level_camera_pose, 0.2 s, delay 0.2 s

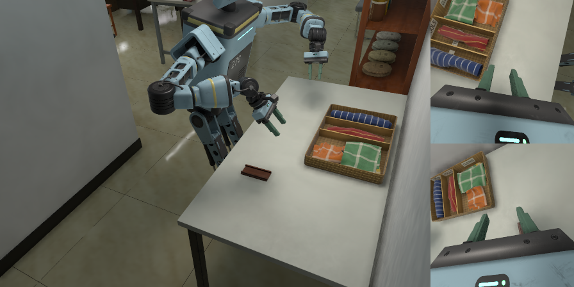R 196 778 1122, 58 80 -14, -45 18 -87, 60. L 439 813 1588, -10 81 -58, -92 15 37, 34. Base. Camera 1825, -4 60 80, 100 7 0
R549695531558580486455518413060 L610703647490581442408515537034 B500500500

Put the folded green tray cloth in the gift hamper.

done
